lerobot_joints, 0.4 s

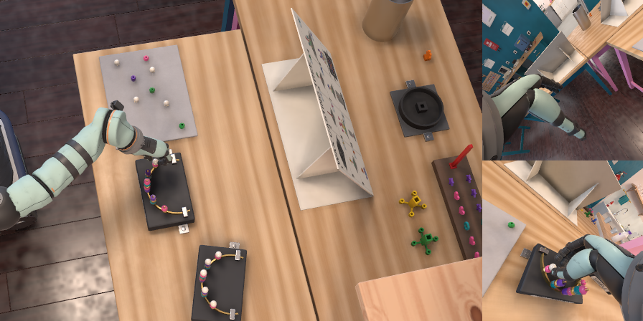R joints 61 95 -42 104 91 -83 84, 557 -448 87, 0 0 -100, 89 -46 0, 12, tips 12 27 105, 21 52 106, 5 53 105. L joints 108 75 -45 104 131 -128 98, 513 225 314, 0 0 -100, -100 0 0, 81, tips 13 10 103, 18 -89 104, 3 -90 105. Torso joints 161. Base. Camera 340 -1145 1874, 21 32 -92, 93 -34 9
{"right_j1.pos": 61.0, "right_j2.pos": 95.0, "right_j3.pos": -42.3, "right_j4.pos": 104.3, "right_j5.pos": 90.6, "right_j6.pos": -82.9, "right_j7.pos": 84.5, "right_grip.pos": 16, "right_thumb_x.pos": 12.3, "right_thumb_y.pos": 27.4, "right_thumb_z.pos": 105.0, "right_index_x.pos": 20.5, "right_index_y.pos": 52.5, "right_index_z.pos": 105.5, "right_middle_x.pos": 5.1, "right_middle_y.pos": 52.5, "right_middle_z.pos": 105.4, "left_j1.pos": 108.5, "left_j2.pos": 75.3, "left_j3.pos": -45.1, "left_j4.pos": 104.1, "left_j5.pos": 131.1, "left_j6.pos": -127.9, "left_j7.pos": 98.5, "left_grip.pos": 100, "left_thumb_x.pos": 12.8, "left_thumb_y.pos": 10.3, "left_thumb_z.pos": 103.3, "left_index_x.pos": 17.8, "left_index_y.pos": -89.0, "left_index_z.pos": 104.3, "left_middle_x.pos": 3.4, "left_middle_y.pos": -89.5, "left_middle_z.pos": 105.2, "t1.pos": 161.2, "forward.pos": 0.0, "left.pos": 0.0, "turn_left.pos": 0.0}

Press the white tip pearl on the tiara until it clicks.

{"right_j1.pos": 61.0, "right_j2.pos": 95.0, "right_j3.pos": -42.3, "right_j4.pos": 104.3, "right_j5.pos": 90.6, "right_j6.pos": -82.9, "right_j7.pos": 84.5, "right_grip.pos": 0, "right_thumb_x.pos": 12.3, "right_thumb_y.pos": 36.8, "right_thumb_z.pos": 105.0, "right_index_x.pos": 20.4, "right_index_y.pos": 43.0, "right_index_z.pos": 105.6, "right_middle_x.pos": 5.1, "right_middle_y.pos": 44.6, "right_middle_z.pos": 105.4, "left_j1.pos": 108.4, "left_j2.pos": 75.3, "left_j3.pos": -45.1, "left_j4.pos": 104.1, "left_j5.pos": 131.1, "left_j6.pos": -127.9, "left_j7.pos": 98.5, "left_grip.pos": 100, "left_thumb_x.pos": 12.8, "left_thumb_y.pos": 10.3, "left_thumb_z.pos": 103.3, "left_index_x.pos": 17.8, "left_index_y.pos": -89.0, "left_index_z.pos": 104.3, "left_middle_x.pos": 3.4, "left_middle_y.pos": -89.5, "left_middle_z.pos": 105.2, "t1.pos": 161.2, "forward.pos": 0.0, "left.pos": 0.0, "turn_left.pos": 0.0}
